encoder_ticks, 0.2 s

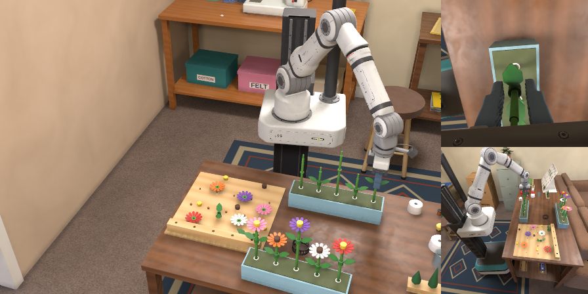R joints -34 33 97 0 50 -48, 518 313 152, -1 0 -100, 99 -14 -1, 24. Torso joints 521. Base. Camera 1943 80 1279, -80 -16 -58, -18 98 -3
1658,2424,3154,2051,2620,1506,24,521,0,0,2048

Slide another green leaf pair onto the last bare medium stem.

1658,2402,3143,2051,2653,1506,24,521,0,0,2048
